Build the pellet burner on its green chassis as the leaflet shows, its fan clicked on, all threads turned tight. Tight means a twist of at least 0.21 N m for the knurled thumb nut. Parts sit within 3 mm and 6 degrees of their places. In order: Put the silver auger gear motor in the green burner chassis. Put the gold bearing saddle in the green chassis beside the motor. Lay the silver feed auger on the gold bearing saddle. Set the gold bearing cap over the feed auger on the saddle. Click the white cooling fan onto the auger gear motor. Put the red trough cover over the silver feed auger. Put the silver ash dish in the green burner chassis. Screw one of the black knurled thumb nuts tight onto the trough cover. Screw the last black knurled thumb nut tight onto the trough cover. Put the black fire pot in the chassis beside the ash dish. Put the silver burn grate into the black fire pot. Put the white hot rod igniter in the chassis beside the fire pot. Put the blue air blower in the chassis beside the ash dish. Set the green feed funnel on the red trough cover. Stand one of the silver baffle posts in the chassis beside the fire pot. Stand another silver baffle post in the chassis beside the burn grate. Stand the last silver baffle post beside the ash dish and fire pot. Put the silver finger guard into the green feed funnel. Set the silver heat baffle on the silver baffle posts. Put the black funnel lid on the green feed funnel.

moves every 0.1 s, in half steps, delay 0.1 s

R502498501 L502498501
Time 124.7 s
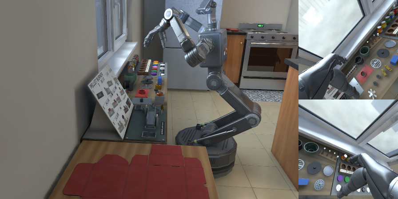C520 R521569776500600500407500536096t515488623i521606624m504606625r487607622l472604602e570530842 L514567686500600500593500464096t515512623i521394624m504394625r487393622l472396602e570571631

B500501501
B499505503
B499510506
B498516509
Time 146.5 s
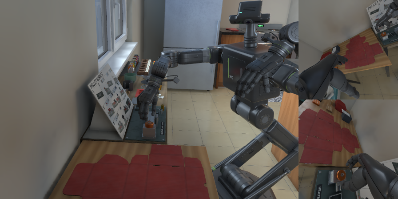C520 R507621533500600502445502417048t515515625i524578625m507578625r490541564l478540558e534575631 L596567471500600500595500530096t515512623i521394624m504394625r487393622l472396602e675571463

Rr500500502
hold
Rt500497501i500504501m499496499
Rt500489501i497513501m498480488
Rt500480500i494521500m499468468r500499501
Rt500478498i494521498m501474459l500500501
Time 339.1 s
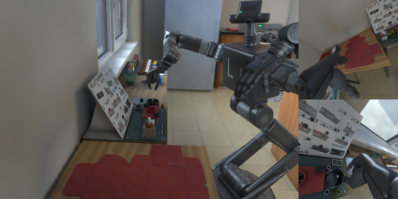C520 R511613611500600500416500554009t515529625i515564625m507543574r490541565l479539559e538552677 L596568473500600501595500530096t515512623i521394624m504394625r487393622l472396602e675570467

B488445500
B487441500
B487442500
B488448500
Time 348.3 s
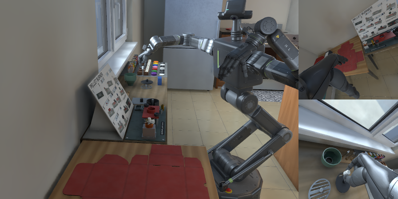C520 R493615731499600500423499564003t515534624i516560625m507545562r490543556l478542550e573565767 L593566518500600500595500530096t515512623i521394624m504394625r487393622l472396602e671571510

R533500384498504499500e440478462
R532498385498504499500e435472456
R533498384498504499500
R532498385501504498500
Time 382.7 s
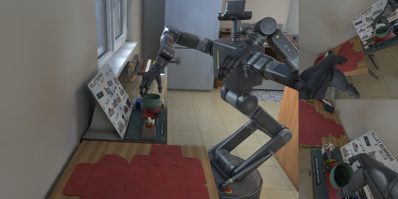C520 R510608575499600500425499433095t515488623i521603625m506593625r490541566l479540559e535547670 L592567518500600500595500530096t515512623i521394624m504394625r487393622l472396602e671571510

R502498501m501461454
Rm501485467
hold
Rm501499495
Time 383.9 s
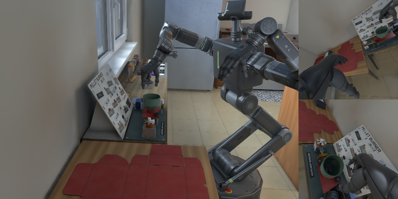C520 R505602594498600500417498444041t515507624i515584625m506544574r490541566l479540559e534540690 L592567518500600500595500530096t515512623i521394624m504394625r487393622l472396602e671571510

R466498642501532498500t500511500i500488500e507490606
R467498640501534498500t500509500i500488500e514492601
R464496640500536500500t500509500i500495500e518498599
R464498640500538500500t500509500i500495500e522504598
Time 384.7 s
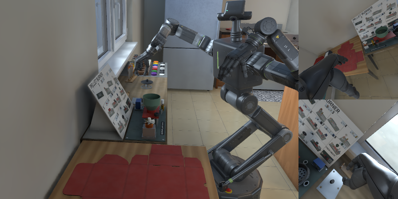C520 R492602646499600500401499486011t515527624i516562624m506544574r490541565l479540559e540540725 L592567518500600500595500530096t515512623i521394624m504394625r487393622l472396602e671571510

R464498640500544500500t500498501i499506501m500500501r500500501l500500501e536518572
R465498643501544498500t500502500i500497500e535522567
R465500643501544498500t499497501i499504501e536520560
R463498642502542501500e536520554
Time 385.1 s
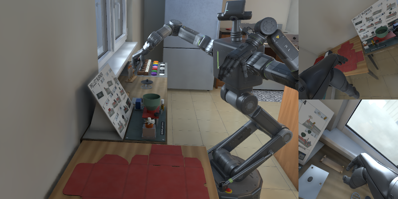C520 R485602674500600500401500515008t515530624i516562625m506544574r490540566l479539559e547544740 L593567518500600500595500530096t515512623i521394624m504394625r487393622l472396602e671571510

R463500642502542501500t500498501e534520547
R464498640500540500500e532522543
R466498642501538498500i500501500e527524536
R464498640501536498500e522532532
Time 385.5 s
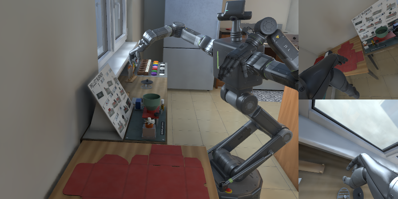C520 R477602706500600499411500546011t515528625i515564625m506544574r490540566l479539560e556549752 L593567518500600500595500530096t515512623i521394624m504394625r487393622l472396602e671571510

R464500640502536501500e516530524
R464504640502534501500e513524519
R464508640502532501500e511512512
R468524627500528500500
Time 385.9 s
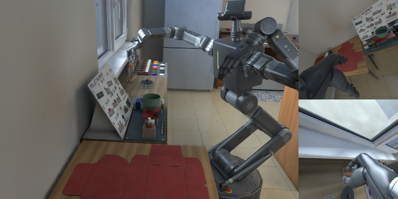C520 R471602730500600500423500564011t515528625i515565625m506544574r490540566l479539560e558553755 L593567518500600500595500530096t515512623i521394624m504394625r487393622l472396602e671571510

R473548609500524500500
R479564580502518501500
R488564545502512501500
R496548517502508501500
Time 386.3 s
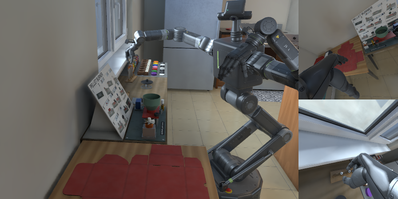C520 R466610752501600499435501576011t515528625i515565625m506544574r490540566l479539560e558557756 L593567518500600500595500530096t515512623i521394624m504394625r487393622l472396602e671571510

R499524504
R500506497
hold
hold
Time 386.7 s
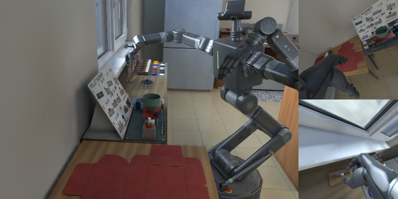C520 R465617755500600500437500578011t515528625i515565625m506544574r490540566l479539560e557558755 L593567518500600500595500530096t515512623i521394624m504394625r487393622l472396602e671571510

hold
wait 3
R500498497
hold
hold
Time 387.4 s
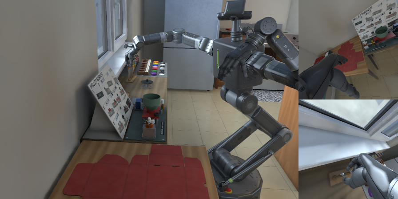C520 R465617754500600500437500578011t515528625i515565625m506544574r490540566l479539560e557558755 L593567518500600500595500530096t515512623i521394624m504394625r487393622l472396602e671571510

hold
R500506500
R503516500
R503530500
R502536501
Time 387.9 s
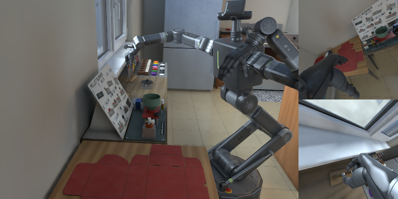C520 R465618754500600500437500578011t515528625i515565625m506544574r490540566l479539560e557559755 L593567518500600500595500530096t515512623i521394624m504394625r487393622l472396602e671571510

R500534500
R500526500
R500514500
hold
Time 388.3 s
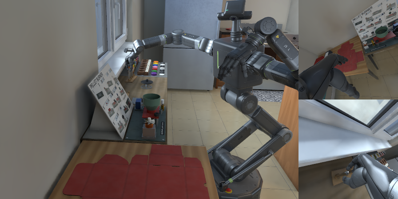C520 R465626754500600500437500578011t515528625i515565625m506544574r490540566l479539560e556561755 L592567518500600500595500530096t515512623i521394624m504394625r487393622l472396602e671571510

hold
hold
R500500500t500506500i500496500
hold
Rt500506499i500496500
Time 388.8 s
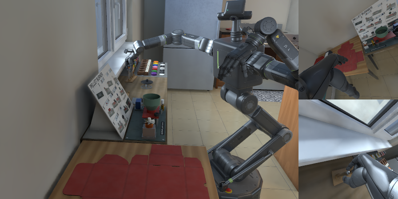C520 R465626754500600500437500578007t515531625i515563625m506544574r490540566l479539560e556561755 L593567518500600500595500530096t515512623i521394624m504394625r487393622l472396602e671571510

Rt500506499i501495500
Rt500505500
Rt500499500i500499500
Rt500503498i500495498m500500499r500500499l500500499
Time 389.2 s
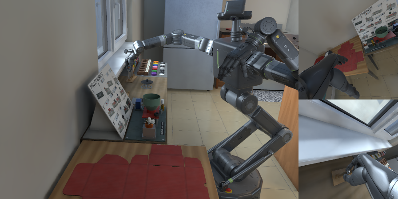C520 R465626754500600500437500578001t515535625i516560626m506544574r490540566l479539560e556561755 L593567518500600500595500530096t515512623i521394624m504394625r487393622l472396602e671571510

Rt501508497i501491497m500500497r500500497l500500497
Rt501511496i502490496l501500497
Rm500500497r500500497
R503498500t501511497m500500497r500500497l501501498
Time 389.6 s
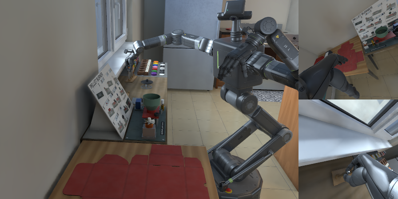C520 R465626754500600500437500578000t515536624i516558625m506544571r490540563l479539557e556561755 L592567518500600500595500530096t515512623i521394624m504394625r487393622l472396602e671571510

Rt501510497m500500497l501500498
Rm500500497r500500497l500500498
R500492500i501490497m500500497l500500498
R500472500m500500497r500501497l500500498
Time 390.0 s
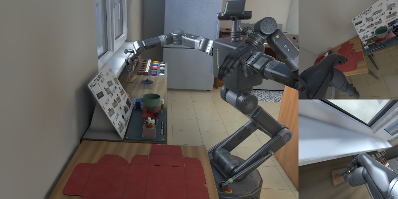C520 R465626754500600500437500578000t515536624i516558625m507544568r490540560l479540554e556561755 L592567518500600500595500530096t515512623i521394624m504394625r487393622l472396602e671571510

R501450496
R504426480500498500500m500500497r500501498l500501498
R510412461500496500500
R516418432500496500500
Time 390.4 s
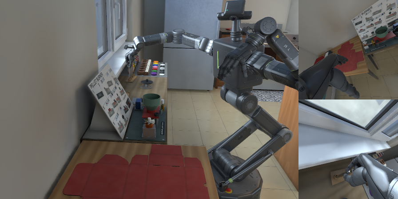C520 R465614751500600500436500577000t515536624i516558625m507544564r490541557l479541552e557558756 L592567518500600500595500530096t515512623i521394624m504394625r487393622l472396602e671571510

R522440406500496500500m500501499r499501499l500501499
R524464389500494500500
R525480385500494500500e481478476
R528492384500494497500
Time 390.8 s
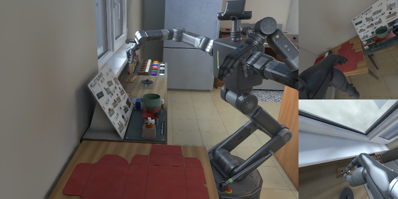C520 R470605731499600500434499575000t515536624i516558625m507545563r490542556l478542551e555555753 L593567518500600500595500530096t515512623i521394624m504394625r487393622l472396602e671571510

R527496381500494497500
R527498381500492500500
R526498383500492500500e468482457
R527498381498492499500e466478450
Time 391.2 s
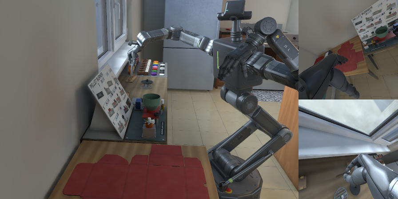C520 R474605711500600501431499572000t515536624i516558625m507545563r490542556l478542551e551552748 L592567518500600500595500530096t515512623i521394624m504394625r487393622l472396602e671571510

R526498383498492499500e464478443
R528500384498492499500e462482436
R528498384500492500500e465482433
R527496381500492500500
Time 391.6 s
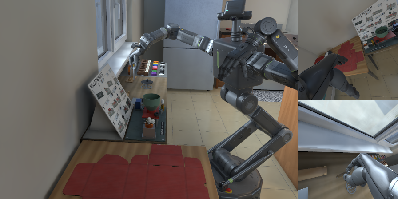C520 R479605687500600500427500568000t515536624i516558625m507545563r490542556l478542551e543548737 L592567518500600500595500530096t515512623i521394624m504394625r487393622l472396602e671571510

R528498384500492500500
R528498384498492499500
R526498386498492499500e473492414
R526498386500492500500e478486408
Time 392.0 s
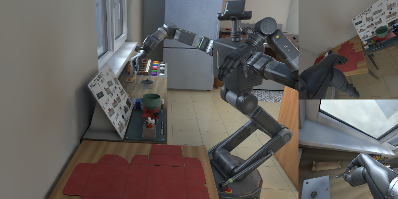C520 R485605661500600500423500564000t515536624i516558625m507545563r490542556l478542551e535546717 L592567518500600500595500530096t515512623i521394624m504394625r487393622l472396602e671571510

R526498386499492502500
R526498386499492502500
R528498387498494499500
R528496387498494499500e497498398
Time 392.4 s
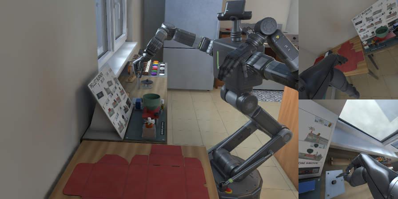C520 R490605637500600500420500560000t515536624i516558625m507545563r490542556l478542551e532545698 L592567518500600500595500530096t515512623i521394624m504394625r487393622l472396602e671571510

R528498384500494500500
R528500384499492502500
R528508387
R525526400499494502500e516526401
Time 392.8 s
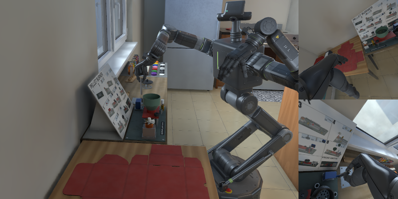C520 R495605617500600500417500556000t515536624i516558625m507545563r490542556l478542551e533546682 L592567518500600500595500530096t515512623i521394624m504394625r487393622l472396602e670571510

R522546416e519530413
R513554448
R507552477498498499500
R501530496
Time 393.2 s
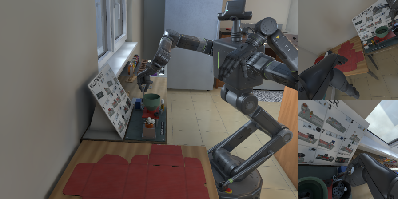C520 R498615602500600501416500555000t515536624i516558625m507545563r490542556l478542551e535552665 L593567518500600500595500530096t515512623i521394624m504394625r487393622l472396602e671571510

hold
R502498501499500502500
hold
hold
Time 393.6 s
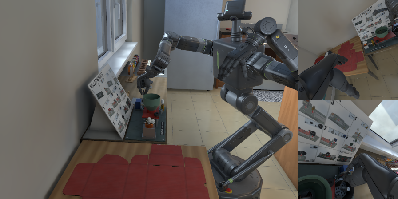C520 R498617602500600500416500554000t515536624i516558625m507545563r490542556l478542551e535554664 L593567518500600500595500530096t515512623i521394624m504394625r487393622l472396602e671571510

hold
R502496504
R502496507
hold
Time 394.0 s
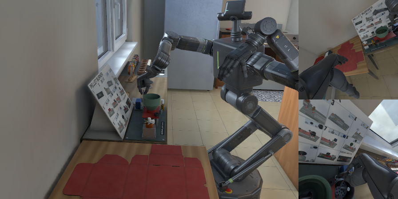C520 R498617602500600500416500554000t515536624i516558625m507545563r490542556l478542551e535554665 L592567518500600500595500530096t515512623i521394624m504394625r487393622l472396602e671571510

hold
hold
R502502504502500501500
R503508505502500504500
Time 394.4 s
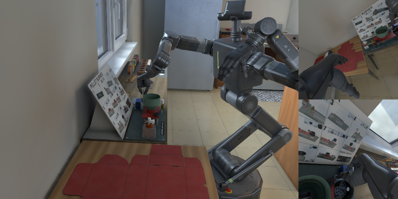C520 R498617602500600500416500554000t515536624i516558625m507545563r490542556l478542551e535554665 L592567518500600500595500530096t515512623i521394624m504394625r487393622l472396602e671571510

R503514505
R503512503
R500510503
R502506501
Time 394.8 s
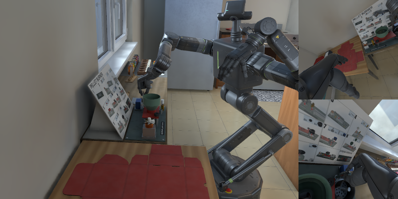C520 R498620602498600501416498554000t515536624i516558625m507545563r490542556l478542551e535555665 L592567518500600500595500530096t515512623i521394624m504394625r487393622l472396602e671571510

R500506503
R502504501
hold
hold
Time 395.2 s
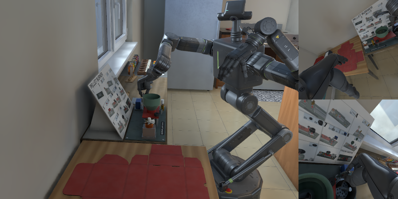C520 R498622602499600501416498554000t515536624i516558625m507545563r490542556l478542551e535556665 L592567518500600500595500530096t515512623i521394624m504394625r487393622l472396602e671571510

R502498504
hold
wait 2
R502500501
R500504503
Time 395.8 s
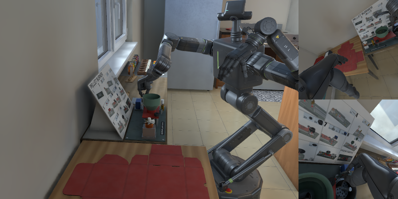C520 R498622603498600501416498554000t515536624i516558625m507545563r490542556l478542551e535556665 L592567518500600500595500530096t515512623i521394624m504394625r487393622l472396602e671571510

R500508503
R500508503
R502506501
R503506503
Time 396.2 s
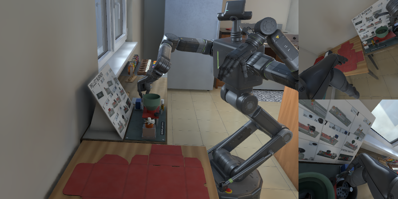C520 R498624603499600501416498554000t515536624i516558625m507545563r490542556l478542551e535558665 L592567518500600500595500530096t515512623i521394624m504394625r487393622l472396602e671571510

R503506503
R500508503
R502508501
R502508501
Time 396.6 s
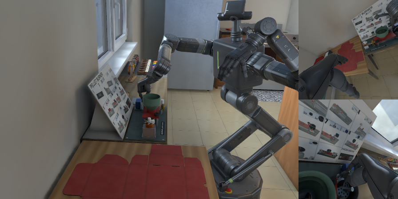C520 R498625603498600501416498554000t515536624i516558625m507545563r490542556l478542551e535559664 L592567518500600500595500530096t515512623i521394624m504394625r487393622l472396602e671571510

R502508501
hold
hold
R502502504t501507498i501492498r500501500
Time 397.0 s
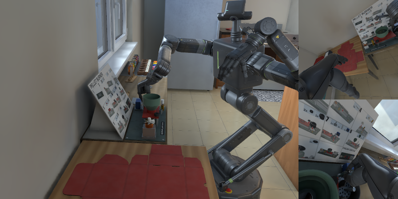C520 R498627602498600501416498554000t515536624i516558625m507545563r490542556l478542551e535560664 L593567518500600500595500530096t515512623i521394624m504394625r487393622l472396602e671571510

Rt500502499i500497499
Rt500499500i500501500r500499500
R502498501t500499500r500499500
R502476501t500499500i500502500e504482498
R500448503t500498500i500502500e505466504
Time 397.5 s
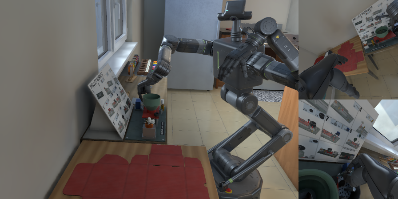C520 R498627603499600501416498554003t515535624i516560625m507545563r490542556l478542551e534560664 L592567518500600500595500530096t515512623i521394624m504394625r487393622l472396602e671571510

R497418516t500496500i499504500e503448518
R494408537m500500502r500500502l500499501
R485430579t500497500i500503500m500498504r500500504l500499503
R477470620t500498500i500502500m500497505r500499503l501497504
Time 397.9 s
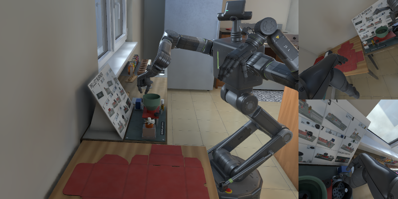C520 R498614605498600501416498554008t515531624i515563625m507545563r490542557l478541551e535551668 L593567518500600500595500530096t515512623i521394624m504394625r487393622l472396602e671571510

R472496644m500499506r500499506l501499505e481486631
R472500650500502500500e492484635
R472498650t500499501m500500503r500500504l500500503e504486634
R472498647m500500502r500500502
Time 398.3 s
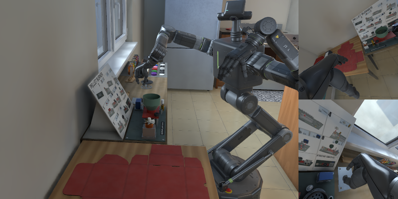C520 R492611634498600500416498555010t515529624i515566625m507543570r490541564l479539557e532547699 L592567518500600500595500530096t515512623i521394624m504394625r487393622l472396602e671571510

R472496644501502498500m499500502r500500502l500500502
R472498647m499500502e528506624
R472500647498502499500e539508620
R472500647498502499500m500501502e546512615
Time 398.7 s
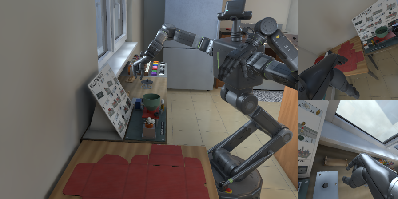C520 R487611659499600501417499556010t515528625i515566625m506543572r490541566l478539559e535547718 L592567518500600500595500530096t515512623i521394624m504394625r487393622l472396602e671571510

R474498648e551518607
R471496648500502500500e556522600
R472498647e557524588
R471498646500502500500e559524579
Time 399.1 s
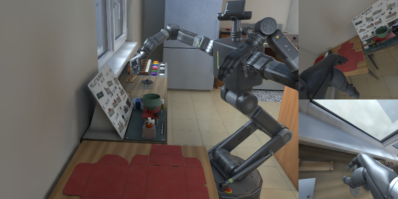C520 R481611692500600500418500557011t515528625i515566625m506543574r490541566l478539559e548552745 L593567518500600500595500530096t515512623i521394624m504394625r487393622l472396602e671571510

R471498646e558526571
R472500647500502500500e554528559
R472498647e551522548
R471500646502502501500
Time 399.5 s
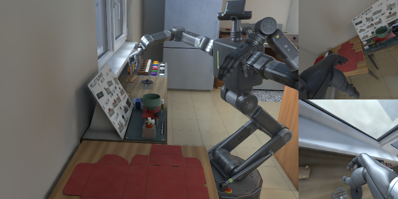C520 R476611717500600499418500557011t515528625i515566625m506543574r490541566l478539559e557556755 L593567518500600500595500530096t515512623i521394624m504394625r487393622l472396602e671571510

R471498646502502501500
R472498644
R474504635500502500500
R476510624
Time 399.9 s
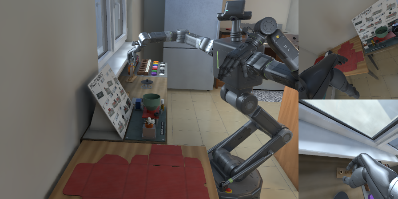C520 R470611746500600500419500558011t515528625i515566625m506543574r490541566l478539559e564560761 L593567518500600500595500530096t515512623i521394624m504394625r487393622l472396602e671571510

R483524591
R489534556
R495528522
hold
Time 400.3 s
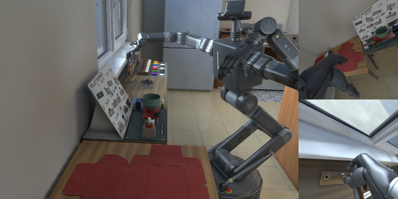C520 R467615765500600499419501559011t515528625i515566625m506543574r490541566l478539559e565562762 L593566518500600500595500530096t515512623i521394624m504394625r487393622l472396602e671571510

R501500498
hold
hold
hold
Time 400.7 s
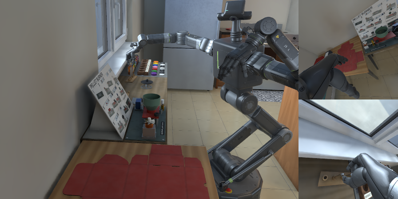C520 R467617766500600500419500559011t515528625i515566625m506543574r490541566l478539559e565563762 L593567518500600500595500530096t515512623i521394624m504394625r487393622l472396602e671571510

hold
hold
R500498497
R498498496
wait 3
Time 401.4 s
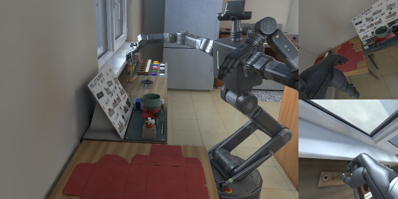C520 R466617766500600500419500559011t515528625i515566625m506543574r490541566l478539559e565563762 L593567518500600500595500530096t515512623i521394624m504394625r487393622l472396602e671571510

R503508500e499494502
R504518498
R503530500
R501536498
R500534500
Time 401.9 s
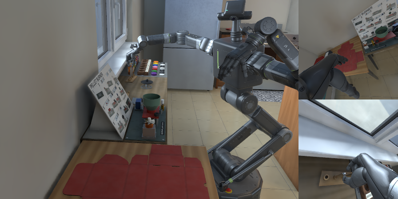C520 R467621766500600500419500559011t515528625i515566625m506543574r490541566l478539559e565563762 L593567518500600500595500530096t515512623i521394624m504394625r487393622l472396602e671571510

R500526500
R500514500
hold
hold
